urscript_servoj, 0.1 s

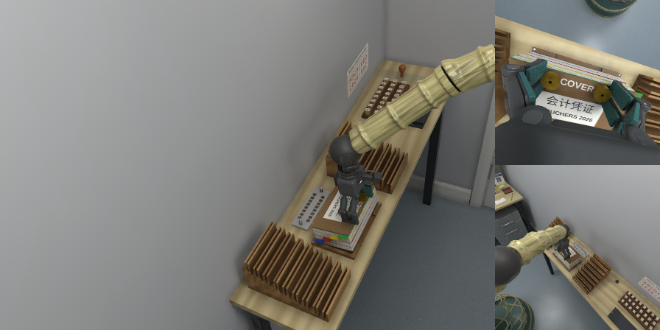R joints 139 14 24 96 -28 -61 29, 751 -139 103, -14 0 -99, 1 100 0, 102. Torso joints 457. Base. Camera 367 791 1317, 46 -55 -70, -85 -49 -17
servoj([2.4347, 0.2464, 0.4237, 1.6713, -0.4844, -1.0656, 0.5110])
rq_move(24)
set_torso([0.457])
set_base([0.000, 0.000, 0.0000])

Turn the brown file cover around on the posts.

servoj([2.4027, 0.2521, 0.4581, 1.5726, -0.4444, -1.2302, 0.4799])
rq_move(55)
set_torso([0.458])
set_base([0.000, 0.000, -0.0005])
